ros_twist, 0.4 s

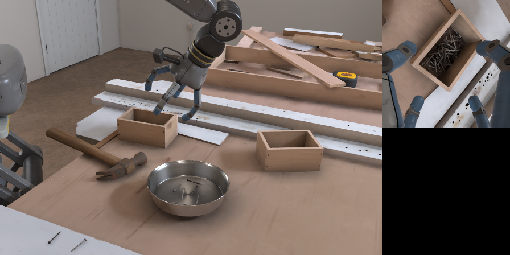R 427 -55 102, -42 35 -84, 65 76 0, 92, tips 0 -53 123, 53 0 123, 0 53 123, -53 0 123. Camera 175 -863 442, 32 84 -43, 94 -35 2

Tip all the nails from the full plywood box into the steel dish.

twist: {linear: {x: -0.014, y: 0.015, z: -0.082}, angular: {x: 0.00, y: 0.00, z: 0.00}}
gripper: {position: 0.093}
thumb: {thumb_x: 0.000, thumb_y: 0.000, thumb_z: 0.000}
index: {index_x: 0.000, index_y: 0.000, index_z: 0.000}
middle: {middle_x: 0.000, middle_y: 0.000, middle_z: 0.000}
ring: {ring_x: 0.000, ring_y: 0.000, ring_z: 0.000}
